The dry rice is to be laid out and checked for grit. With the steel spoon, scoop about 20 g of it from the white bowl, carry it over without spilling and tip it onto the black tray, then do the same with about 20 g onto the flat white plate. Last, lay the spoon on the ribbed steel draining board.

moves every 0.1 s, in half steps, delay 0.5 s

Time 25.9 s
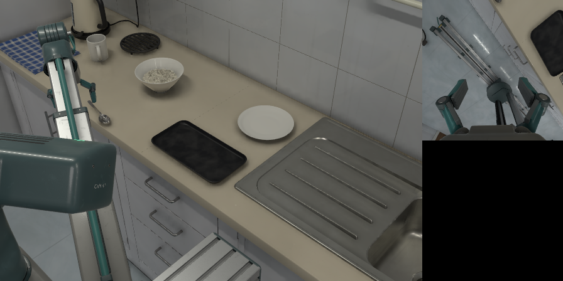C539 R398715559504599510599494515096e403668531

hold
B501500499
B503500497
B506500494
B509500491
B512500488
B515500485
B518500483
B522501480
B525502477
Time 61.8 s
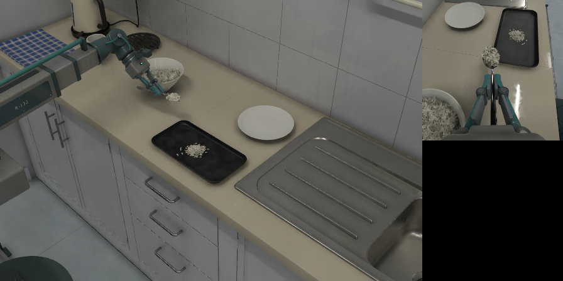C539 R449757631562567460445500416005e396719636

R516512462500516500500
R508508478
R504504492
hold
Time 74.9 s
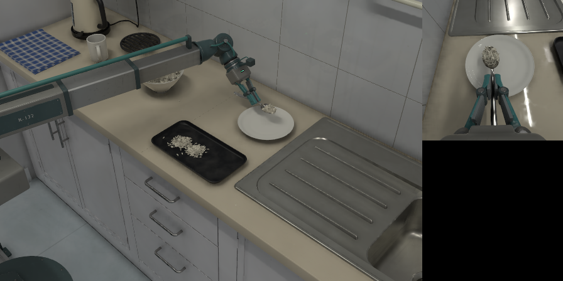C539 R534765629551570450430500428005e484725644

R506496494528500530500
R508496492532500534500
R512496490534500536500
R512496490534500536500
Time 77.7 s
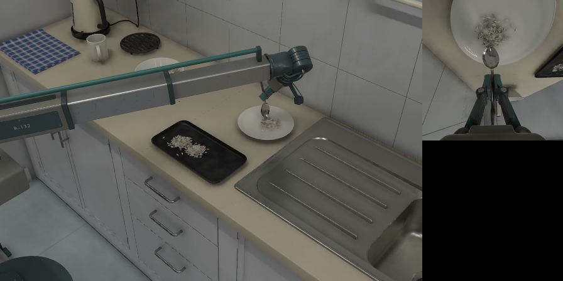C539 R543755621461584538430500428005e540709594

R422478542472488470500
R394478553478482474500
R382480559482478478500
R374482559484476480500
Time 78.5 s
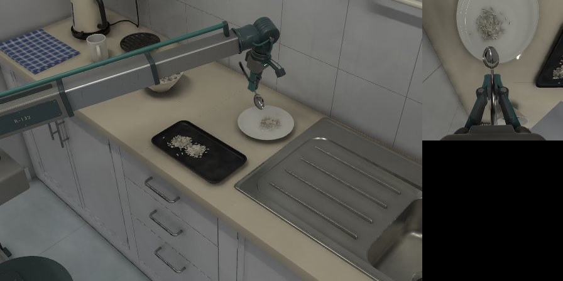C539 R530749629488599510434500425005e514696615

R370488557488476480500
R370490557490474478500
R370492557490474478500
R368496555490474478500
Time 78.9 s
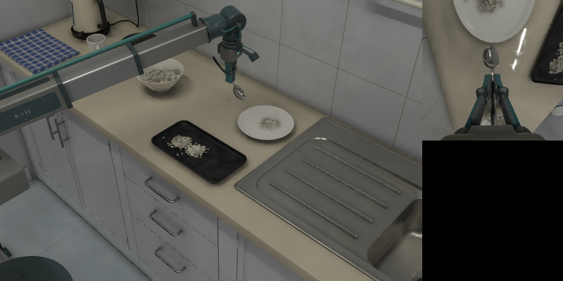C539 R510746639499600501444500417005e489693627

R368500555492476478500
R368504553492476478500
R368506553494476476500
R368508553494474476500
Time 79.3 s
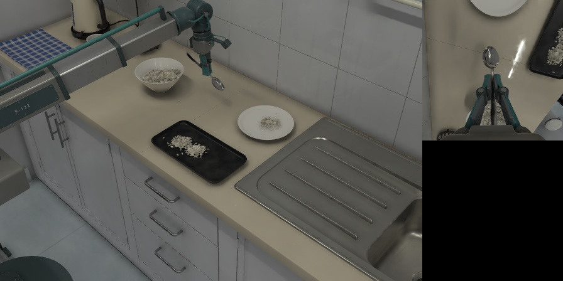C539 R490744648511599495456500410005e463692637

R368512553496474476500
R368514553496474476500
R368514551496474474500
R368514551498474474500
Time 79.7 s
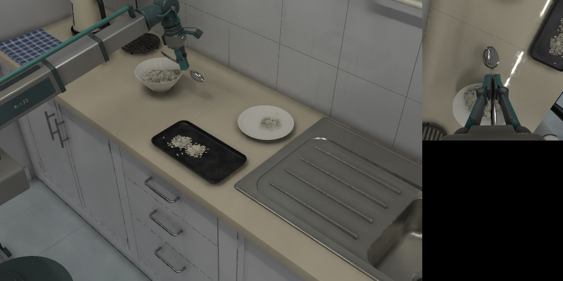C539 R469744657524597492469500405005e437694645

R372512549498474476500
R390510543500478480500
R416508532500484484500
R446506520500490490500
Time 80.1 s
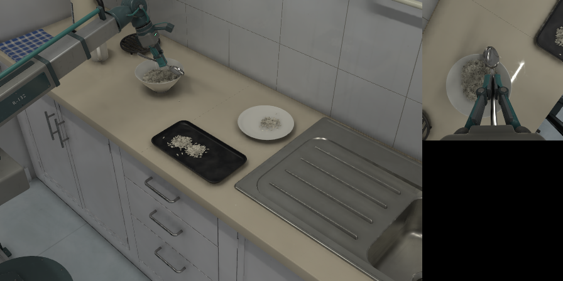C539 R448746665538592493482500402005e411698650

R470504510500494494500
hold
hold
hold
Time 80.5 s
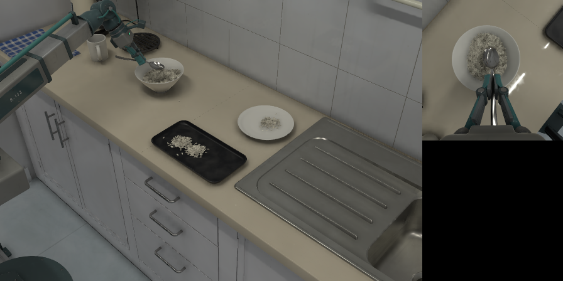C539 R428748673551586498496500400005e386703653

hold
hold
hold
hold
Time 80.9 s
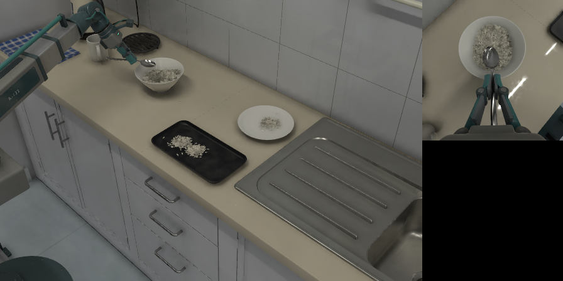C539 R421748676555584501501500400005e378705654

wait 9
R500502500500500506500
R500502500500500512500
R502504498500500524500
R504504494500500534500
R508508494498500542500
R508508492498500548500
R510510492498500550500
R512510492500500552500
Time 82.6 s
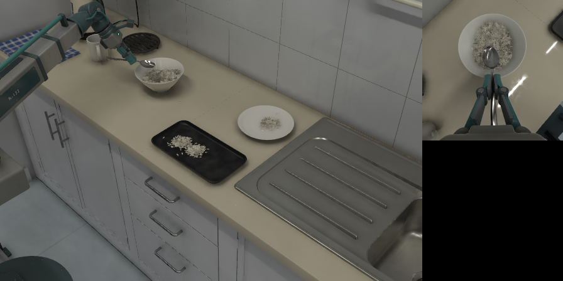C539 R421749676552585501501500400005e379704654

R512512494500500548500
R514512494500500542500
R516518496500500532500
R522524496500500522500
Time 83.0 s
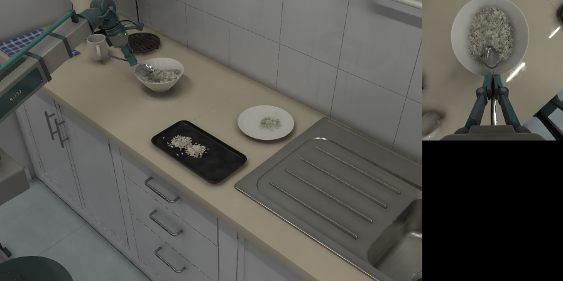C539 R422750675531595500501500400005e388701654

R526532498500500510500
R528536498500500502500
R530538500500500496500
R530536500500500492500
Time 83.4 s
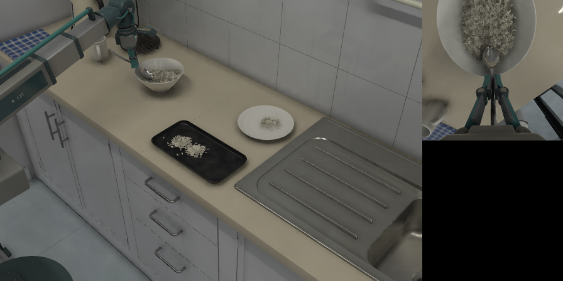C539 R424752674506600500501500400005e403699654

R530534500500500486500
R528530500500500480500
R530526500500500472500
R530522500500500466500
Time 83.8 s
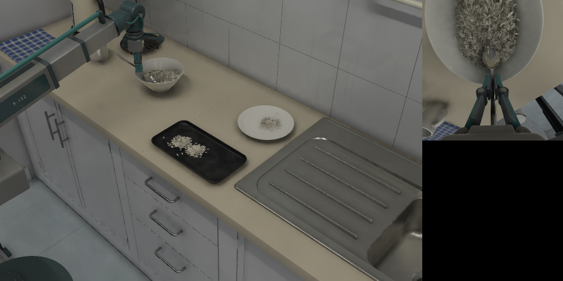C539 R428757673500600500501500400005e411703654

R530512502500500464500
R528500500500500466500
R524484500500500468500
R520474500500500472500
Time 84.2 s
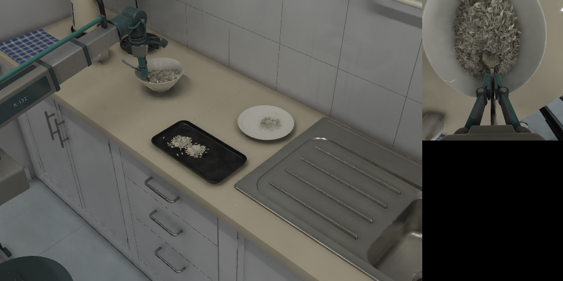C539 R432762673508600500501500400005e412707654

R516468500500500474500
R508468500502500474500
R500470500502500470500
R492476500502500466500
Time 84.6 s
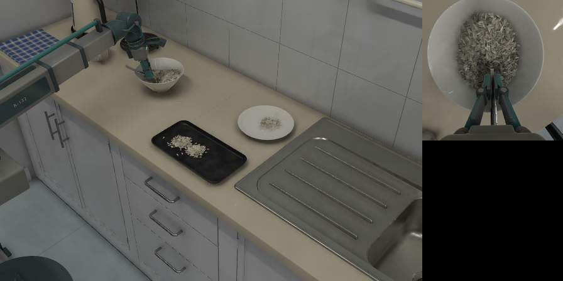C539 R437764673525597500501500400005e407711654

R486480500500500462500
R484482500500500460500
R484484500500500458500
R488486498500500458500
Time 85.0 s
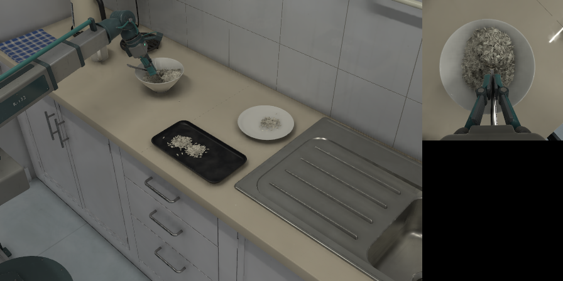C539 R439759673539592500501500400005e403710653

R504488492500504462500
R526488480500508468500
R558490464500516478500
R584494450500522488500
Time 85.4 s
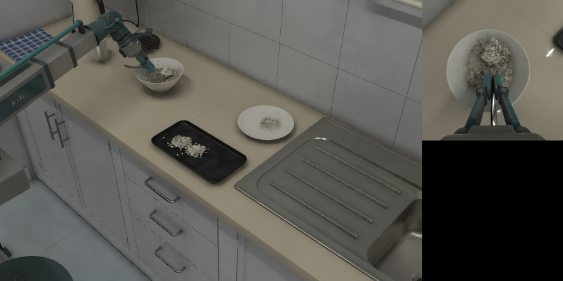C539 R437756673557582501501500400005e392711652

R604496441500528494500
R614498435500530498500
R618498433500530500500
R618500433500530500500
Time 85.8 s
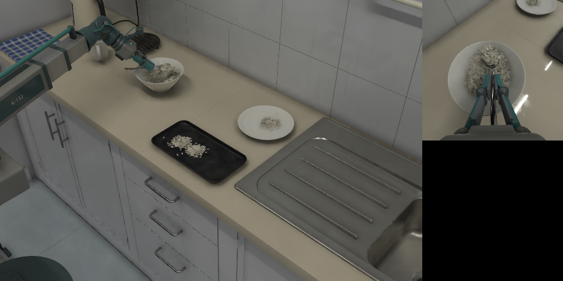C539 R438754672572569499499500400005e384716651

R620502433500530500500
R620506433500530500500
R620510433500530500500
R620512433500530502500
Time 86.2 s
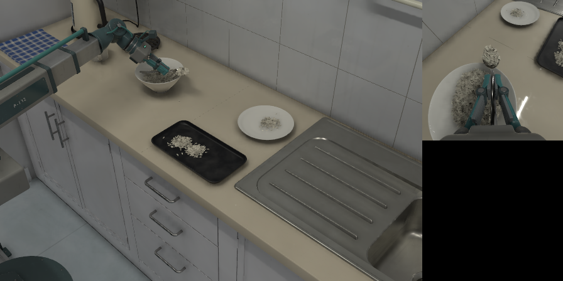C539 R454753662574566488484500401005e395717649

R620516433500530502500
R620520433500528502500
R620524433500528502500
R620526433502528502500
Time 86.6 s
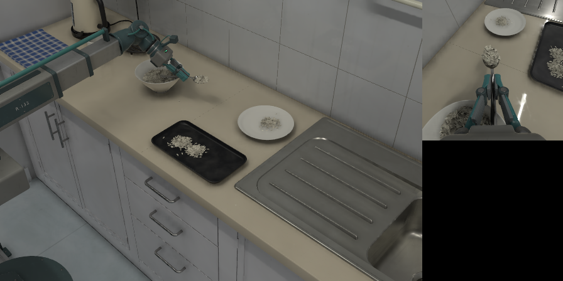C539 R473754652571567476468500405005e414717647

R620528433502528502500
R620530431502530502500
R616528435502528502500
R608526439502526502500
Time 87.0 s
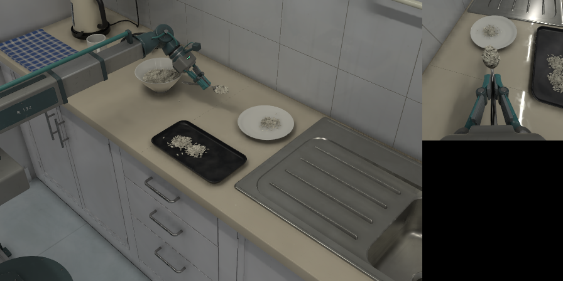C539 R492756641565568465453500412005e434718645

R586520452502520502500
R564516462500516502500
R540510478
R522506488
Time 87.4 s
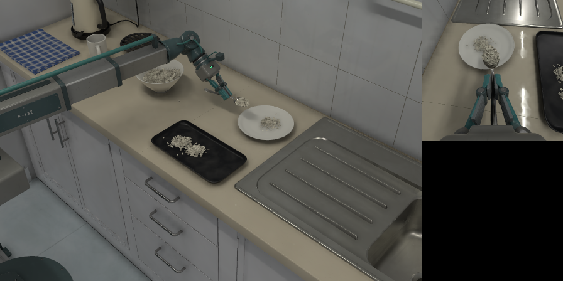C539 R511761630558569456440500420005e455722641

R510502496500502500500
hold
hold
hold
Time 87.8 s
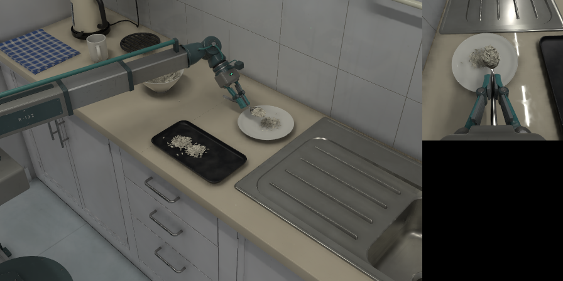C539 R525764623552570451431500428005e473724638

R500498500506500504500
R502498498512500512500
R504498494520500520500
R506498492528500528500
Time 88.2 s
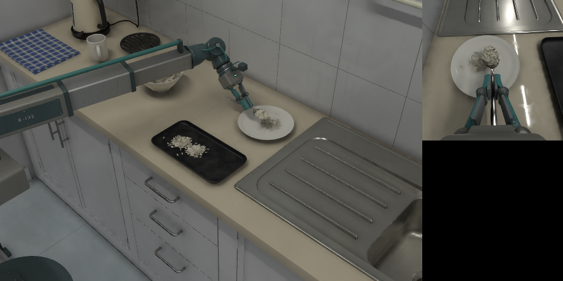C539 R527765622551570450430500429005e477725637

R508496490532500534500
R510494492534500536500
R512494490534500536500
R512494490536500536500
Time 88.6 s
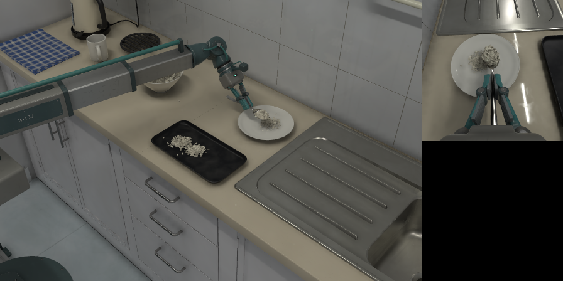C539 R527765622548573453430500429005e478724636

R510488490536500536500
R506482494536500536500
R506478496534500536500
R504476496534500536500
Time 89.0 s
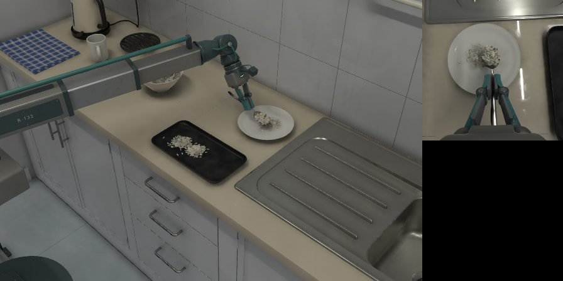C539 R529764620534588466430500429005e486716629

R506476494534500536500
R508478494536500536500
R510482492536500536500
R512482488536500536500
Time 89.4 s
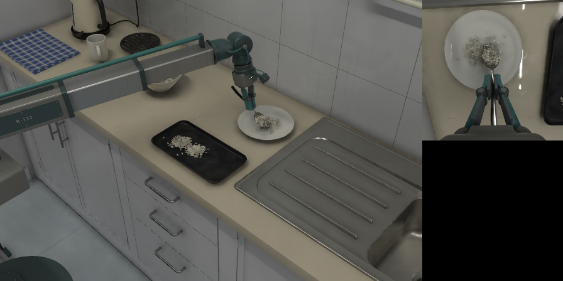C539 R530763619516598485430500429005e497710619

R514484486536500536500
R516484484534500536500
R516488486534500536500
R516488486534500534500
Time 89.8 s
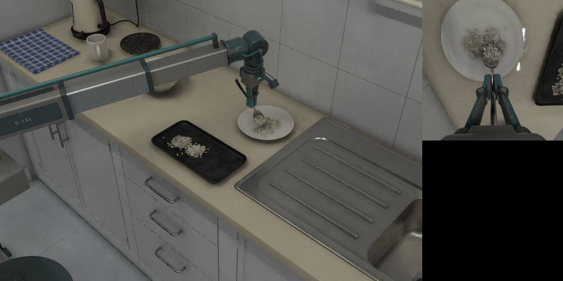C539 R531759618496600504430500429005e508705609

R514492488530500530500
R512492488524500524500
R506496492514500516500
hold
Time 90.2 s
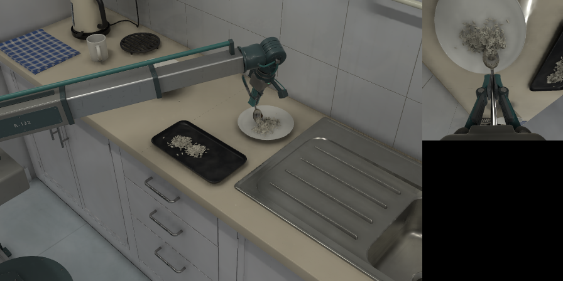C539 R533756616477595523430500429005e520705598

hold
R500500500
hold
hold
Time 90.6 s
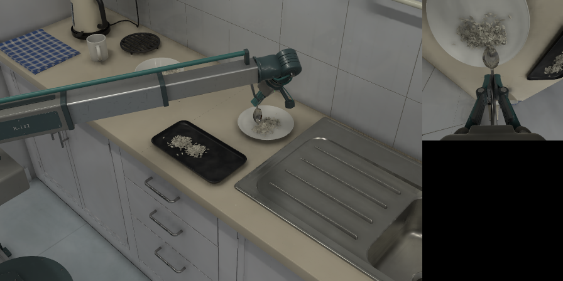C539 R535755614462585537430500429005e531708588

R496494504496500494500
R492490508488500486500
R488482512478500478500
R484478516470500470500
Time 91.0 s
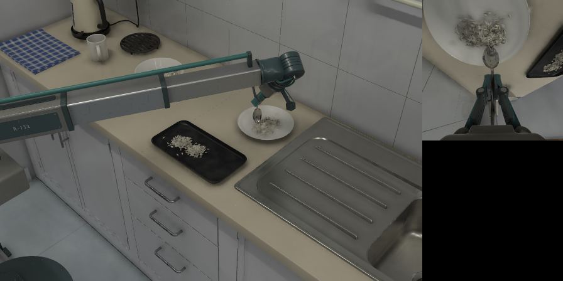C539 R535755614460583538430500429005e533709586

R484478514466500464500
R488480508464498462500
R508488480466498462500
R532494452466496464500
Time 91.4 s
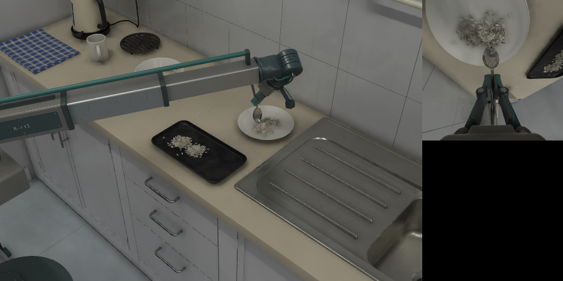C539 R535754614464586536430500429005e532708588

R556502420468496466500
R568508404468496466500
R575510394468494466500
R577514390468494466500
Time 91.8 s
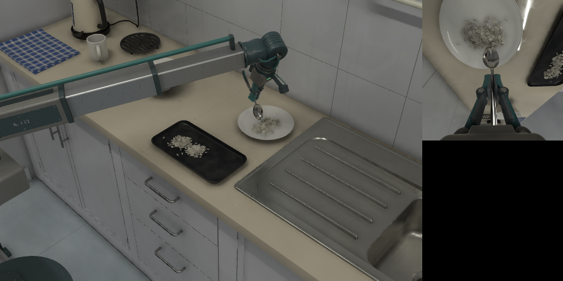C539 R532751616481596519430500428005e521700597

R577516388470494466500
R577522388470494466500
R579526386470494464500
R579530384470494464500
